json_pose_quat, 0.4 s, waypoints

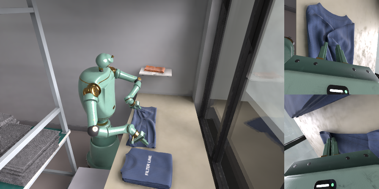R 534 -306 827, 71 2 -70, -70 5 -71, 3. L 376 159 874, 42 48 -77, 90 -13 41, 27. Base. Camera 676 -1376 1877, -15 87 -47, 98 17 1
{"right": {"position": [0.534, -0.306, 0.827], "rotation": [0.285, -0.639, 0.665, -0.259], "gripper": 0.003}, "left": {"position": [0.376, 0.159, 0.874], "rotation": [0.027, -0.671, -0.659, -0.339], "gripper": 0.027}, "base": [0.000, 0.000, 0.000]}

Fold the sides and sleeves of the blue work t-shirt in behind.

{"right": {"gripper": 0.006}, "left": {"position": [0.391, 0.145, 0.882], "rotation": [0.067, -0.620, -0.730, -0.277]}}
